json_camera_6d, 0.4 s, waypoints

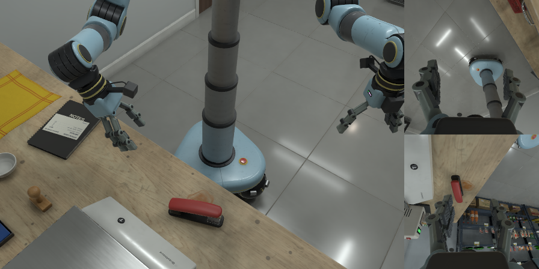R -165 2 852, 46 66 60, 26 -74 62, 66. L 398 -14 854, 0 65 76, -99 9 -8, 104. Camera 854, 0 -65 -76
{"right": {"position": [-0.165, 0.002, 0.852], "rotation": [-0.849, 0.125, 0.514, 0.264, -0.741, 0.617], "gripper": 0.066}, "left": {"position": [0.398, -0.014, 0.854], "rotation": [0.122, 0.756, -0.644, -0.993, 0.091, -0.082], "gripper": 0.104}}

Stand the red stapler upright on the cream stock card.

{"right": {"position": [-0.049, 0.041, 0.768], "rotation": [-0.849, 0.126, 0.513, 0.265, -0.738, 0.621], "gripper": 0.066}, "left": {"position": [0.398, -0.014, 0.854], "rotation": [0.122, 0.756, -0.643, -0.993, 0.090, -0.083], "gripper": 0.104}}
